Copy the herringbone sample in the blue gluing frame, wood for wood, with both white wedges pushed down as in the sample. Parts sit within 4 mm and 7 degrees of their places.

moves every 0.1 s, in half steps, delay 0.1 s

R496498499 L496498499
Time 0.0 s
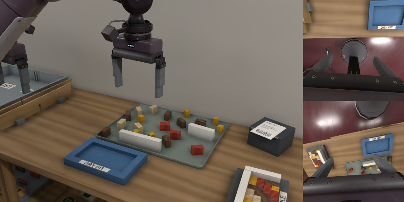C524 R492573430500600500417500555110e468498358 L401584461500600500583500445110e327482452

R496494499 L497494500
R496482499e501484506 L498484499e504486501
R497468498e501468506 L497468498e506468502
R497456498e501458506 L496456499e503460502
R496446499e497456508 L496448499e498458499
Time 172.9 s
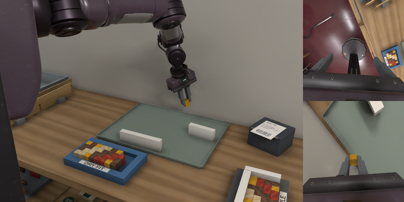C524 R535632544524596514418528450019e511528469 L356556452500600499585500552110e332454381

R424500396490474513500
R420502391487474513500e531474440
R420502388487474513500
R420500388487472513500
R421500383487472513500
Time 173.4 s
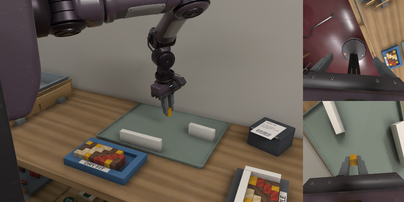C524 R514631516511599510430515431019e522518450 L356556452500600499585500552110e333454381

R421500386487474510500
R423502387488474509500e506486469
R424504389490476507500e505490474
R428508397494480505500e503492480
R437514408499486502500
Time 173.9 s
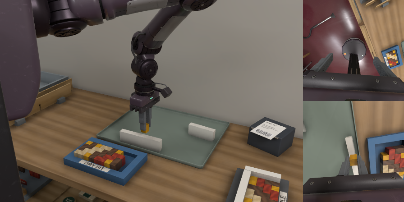C524 R493631485501600501449501414019e525512438 L356556452500600500585500552110e333454381

R452518425500494500500
R466514449
R482506474
hold
hold
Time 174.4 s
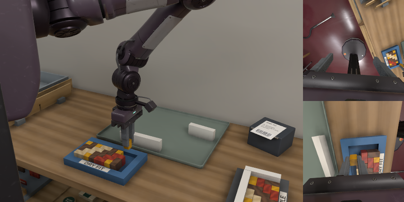C524 R481635468500600500454500411019e525511438 L356556452500600500585500552110e333454381

hold
hold
hold
R500500500
hold
hold
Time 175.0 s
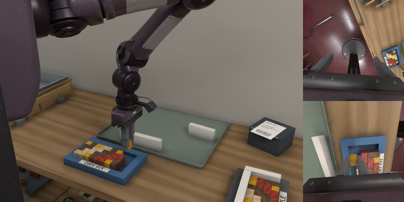C524 R482635468500600500454500411019e525511438 L356556452500600500585500552110e333454381

R500500497
hold
hold
R500510497
R500526497
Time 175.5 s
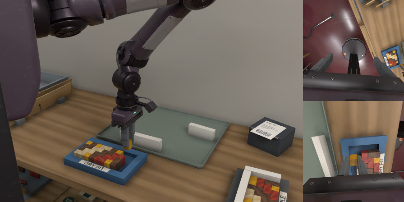C524 R482635468500600500454500411019e525511439 L356556452500600500585500552110e333454381

R500536497
R498536499
R497528500
R493516500
R494506498
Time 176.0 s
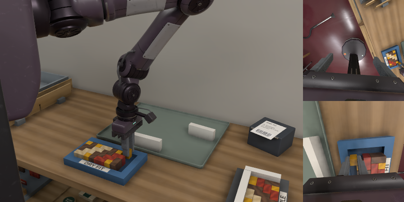C524 R481644469500600500454500411019e523515446 L356556452500600499585500552110e333454381

R497502498
hold
hold
R500498497500500500510
R500498497500500500505
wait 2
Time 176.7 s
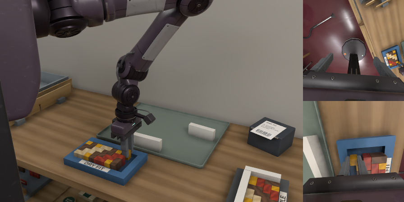C524 R481645469500600500454500411019e523516447 L356556452500600500585500552110e333454381

hold
hold
R498496499
R501484498
R502468497
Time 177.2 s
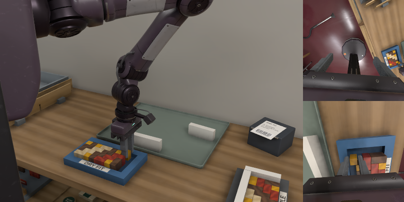C524 R481645469500600500454500411024e523516447 L356556452500600500585500552110e333454381

R507470508
R513484525
R516496535
R518504536
R511518521
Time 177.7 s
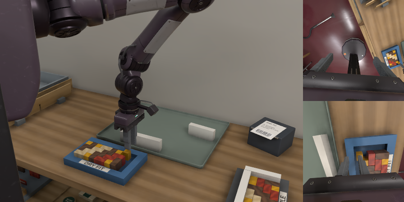C524 R484640474500600500454500411024e524514444 L356556452500600500585500552110e333454381

R502530504
R493524487
R488508473
R488498473
R492498481e503506492
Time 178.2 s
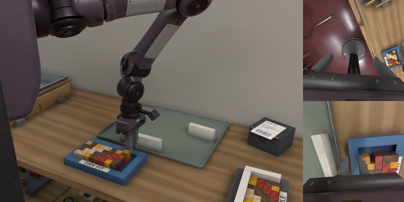C524 R484645474500600500454500411024e523516448 L356556452500600499585500552110e333454381

Re501506498
R502498504
R504480505
R503458502
R501464498
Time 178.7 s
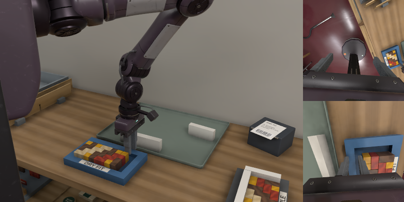C524 R483643473500600500454500411024e523516446 L356557452500600499585500552110e333454381

hold
hold
hold
hold
hold
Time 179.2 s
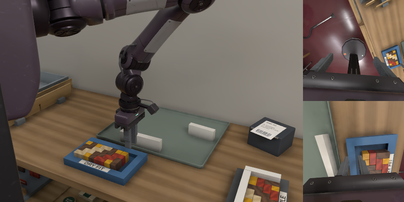C524 R483639473500600500454500411024e524514443 L356556452500600500585500552110e333454381

R505482506500500500503
R514466521
R530474546500498500500
R543492566
R538500562500498500500e498516516
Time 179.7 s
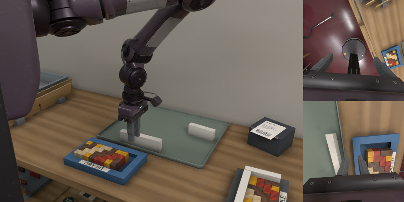C524 R487635479500600500455500411026e524513441 L356556451500600500585500552110e333454381

R526498545
R513498520
hold
hold
hold
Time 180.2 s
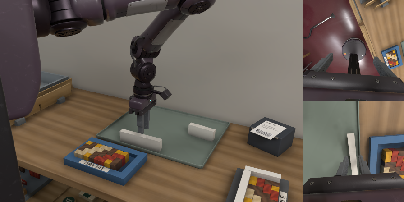C524 R493635490500600499456499410027e524515444 L356556452500600499585500552110e333454381

R502516501
R502534504
R502538501
R501530498
R498516496
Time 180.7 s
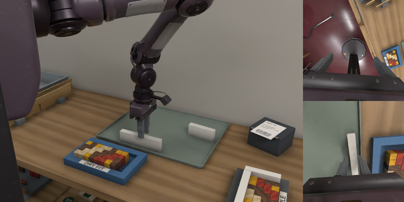C524 R494641491500600499456500410027e523517448 L356556452500600499585500552110e333454381

hold
hold
hold
R501498498500500500486
hold
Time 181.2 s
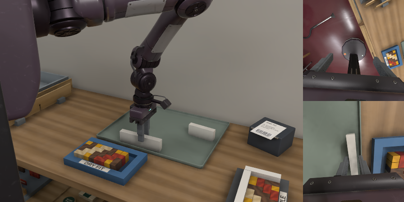C524 R493643490500600500456500410027e522518449 L356556452500600500585500552110e333454381

hold
hold
R498498496
hold
R500494497500500500492
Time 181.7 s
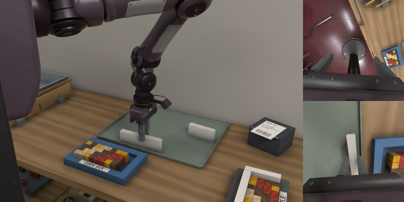C524 R494643490500600500456500410020e522518449 L356556452500600499585500552110e333454381

R500474497
R497452498
R494434495
R484428488
R455446473500502500500e506496476
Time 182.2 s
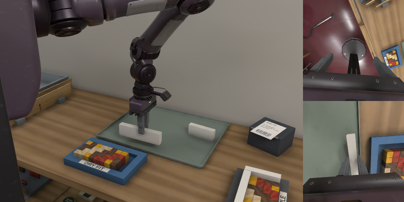C524 R493634490500600500456500410020e524514444 L356556452500600499585500552110e333454381

R426472458e501504498
R415498452500502500500e494512524
R420520453e492522537
R435526463e491522538
R456520471
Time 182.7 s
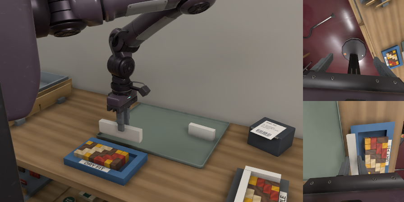C524 R475629480500600500454500411020e524516445 L356557452500600499585500552110e333454381

R476510482
hold
hold
hold
hold
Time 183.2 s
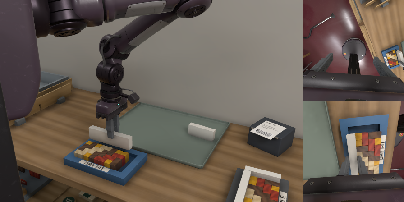C524 R469632476500600500454500411020e522518449 L356556452500600500585500552110e333454381

R496502499
R496508499
R498510499
R498508499
R500508497
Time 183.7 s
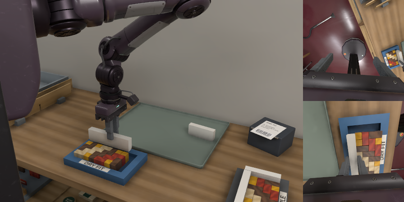C524 R468634476500600499454500411020e522519451 L356556452500600500585500552110e333454381

R500508497
R500508497
R500508497
R500508497
R500508497
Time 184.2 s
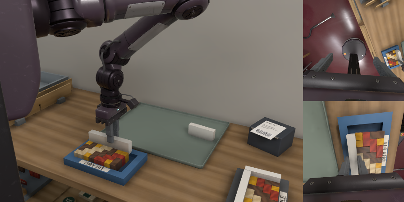C524 R468637477500600500454500411020e521520453 L356556452500600500585500552110e333454381

R497508498
R496508499
R496508499
R496508499
R496508499
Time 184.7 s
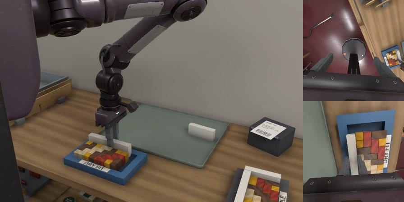C524 R468640477500600499454500411020e520521455 L356556452500600500585500552110e333454381

R496508499
hold
R498498499
hold
hold
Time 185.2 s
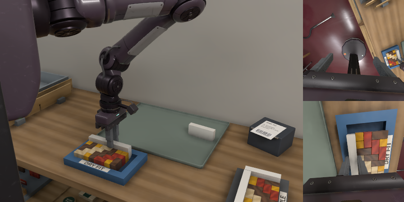C524 R468641477500600500454500411020e519521456 L356556452500600500585500552110e333454381

hold
hold
R496498499
R496498499502500501510
hold
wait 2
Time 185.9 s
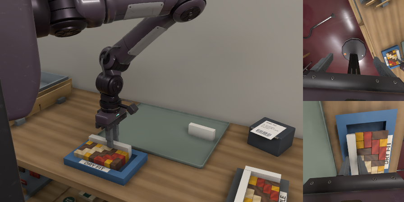C524 R468641477500600500454500411020e519521456 L356556452500600500585500552110e333454381

hold
hold
R506492499
R519470505
R543456513500502500500
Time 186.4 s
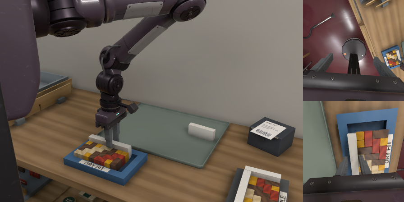C524 R468640477500600500454500411030e520521455 L356556452500600499585500552110e333454381

R580470527500504500500
R612490538500504500500
R623498544500504500500e508484466
R624500545500504500500e507492475
R623498544501504498500
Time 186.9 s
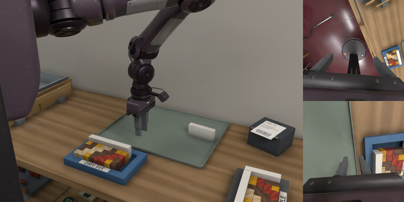C524 R495635488500600499451499413030e524514443 L356556452500600500585500552110e333454381

R622498541501506498500
R622498541
R621498543500504500500
R617498542501504498500
R606498539
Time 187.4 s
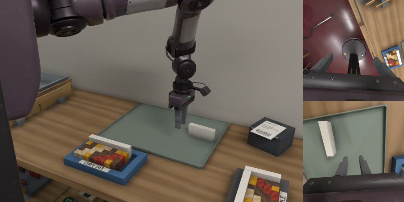C524 R529635501499600499447499415030e524514444 L356556452500600500585500552110e333454381

R586498529501502498500
R561496519
R529496508
hold
hold
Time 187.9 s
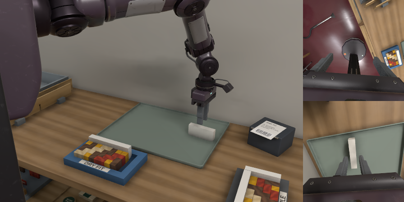C524 R547635507500600500447500415030e521518452 L356556452500600500585500552110e332454381

hold
R501516498
R504534501500502500500
R502536501
R498530499
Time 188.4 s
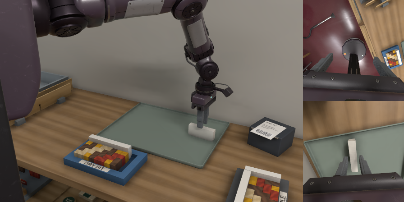C524 R547640508500600500446500416030e520520455 L356556452500600500585500552110e333454381

R498516496
hold
hold
R500498497
hold
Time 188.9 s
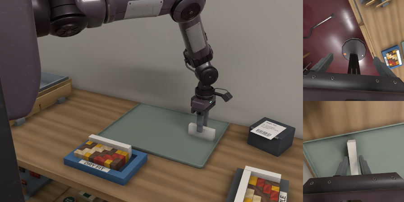C524 R547643507500600500446500416030e519522457 L356556452500600500585500552110e332454381

R498498499500500500484
hold
hold
hold
hold
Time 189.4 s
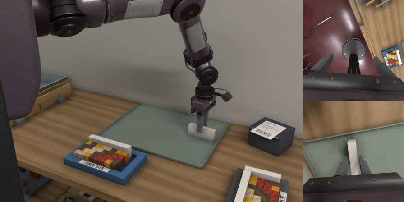C524 R547643508500600500446500416021e519522457 L356556452500600499585500552110e332454381

R500498497
R500494497
R500470497500500500492
R498444496500498500500
R485426486500490500500e519472452
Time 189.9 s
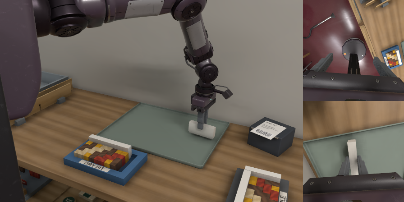C524 R547639508500600500446500416020e519521456 L356556452500600499585500552110e332454381

R468422476500480500500e521468440
R438446452500458500500
R409478432499436502500
R396494425499426502500
R395498424500424500500
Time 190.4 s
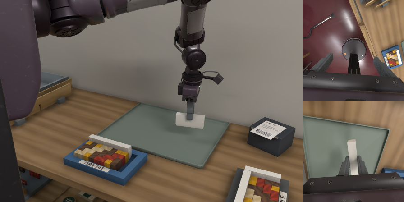C524 R531626496500600500483500401019e524510439 L356556452500600500585500552110e332454381

R395498424500426500500e499470462
R394498421499426502500
R394498421499424502500
R394500421499424502500
R394498421499426502500e496490502
